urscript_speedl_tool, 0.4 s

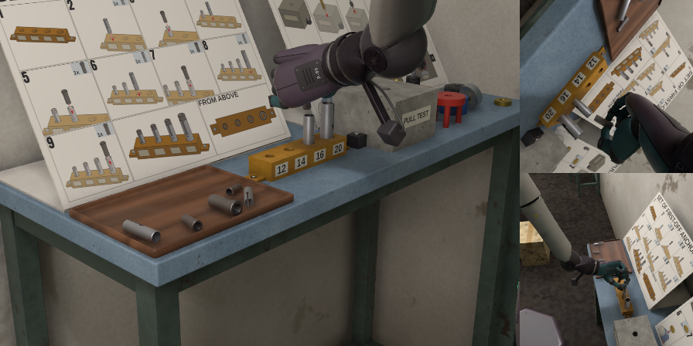R 62 257 1052, 5 25 97, -95 31 -3, 3, tips 18 34 106, 18 58 108, 7 45 62, -10 43 56, -22 42 51. Camera 364, 0 34 94, 100 0 0

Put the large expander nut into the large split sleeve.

speedl(in_tool([0.022, -0.003, 0.014, 0.04, 0.17, -0.24]), a=5)
rq_move(255)
set_thumb([0.000, 0.000, 0.000])
set_index([0.000, 0.000, 0.000])
set_middle([0.000, 0.000, 0.000])
set_ring([0.000, 0.000, 0.000])
set_little([0.000, 0.000, 0.000])
